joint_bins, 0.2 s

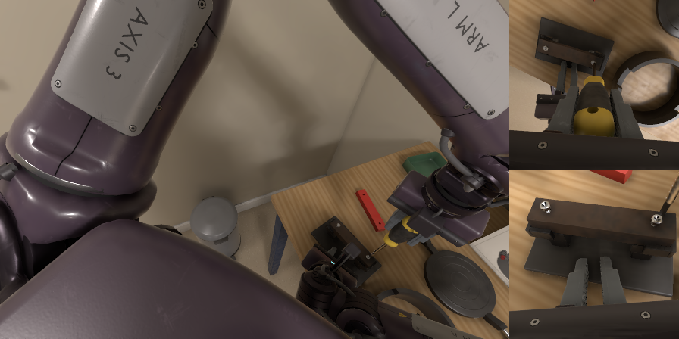R joints 57 25 -117 115 11 -91 -73, 386 -15 884, 73 -6 -68, -8 -100 0, 13. L joints 137 -8 -126 100 -39 39 13, 409 -75 1088, 1 0 -100, -13 -99 0, 33. Torso joints 805. Base. Camera 112 43 1507, 48 36 -80, 60 -80 0

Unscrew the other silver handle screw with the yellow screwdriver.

128 128 129 128 128 128 127 31 131 124 125 127 134 132 47 1 127 128 128 128
